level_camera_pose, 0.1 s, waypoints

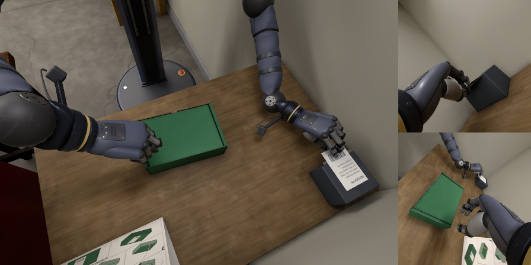R -113 452 150, 5 100 -6, 98 -4 21, 29, tips 15 25 125, 24 69 125, 6 69 125, -10 40 66, -22 39 60. L 411 549 186, 72 43 -55, -20 88 43, 0, tips 15 -36 124, 24 -53 126, 7 -50 125, -10 -40 66, -22 -39 59. Base. Camera 631, 4 92 39, 100 -5 0
R472613288505600494598496521029t500500500i500500500m500500500r500500500l500500500 L603637296572543445480588543000t500500500i500500500m500500500r500500500l500500500 B500500500

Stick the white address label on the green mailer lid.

R472613287505600494598497521029r500501501l500501500 L603637297572543445481588543001t501487495i498509497m499506497r500500498l501500499
